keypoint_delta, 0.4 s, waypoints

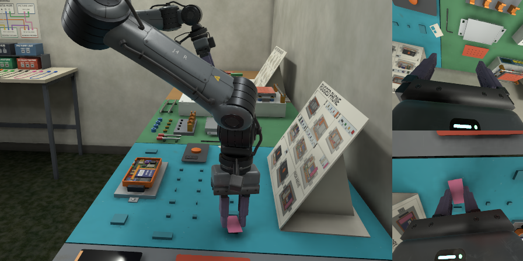R 83 428 686, 0 100 0, -100 0 -9, 29. L 56 201 1327, 34 94 -2, 7 0 100, 94. Base. Camera 458, 0 31 95, 100 -1 0

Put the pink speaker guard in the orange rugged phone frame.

R488474511496499492504499502 L500500500500500500500500500 B500500500
